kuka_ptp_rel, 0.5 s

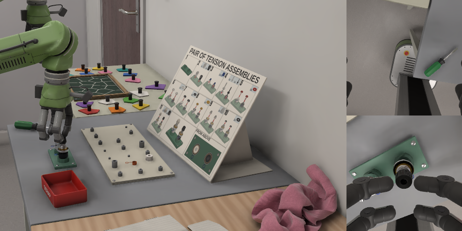R joints -1 -33 54 82 130 137 -117, 370 -186 67, -7 3 -100, -39 -92 0, 20, tips 19 -18 131, 18 18 131, -18 18 131, -18 -18 131. L joints 0 -51 88 79 110 159 -148, 369 198 201, -1 0 -100, 20 -98 0, 126, tips 18 74 147, 18 -74 147, -18 -74 147, -18 74 147. Torso joints 802. Base. Camera 261 -1535 587, 28 90 -32, 96 -29 2

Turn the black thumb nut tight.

R: PTP_REL {A1 -0.09, A2 -0.91, A3 1.67, A4 -1.19, A5 -0.47, A6 -0.21, A7 -8.55}
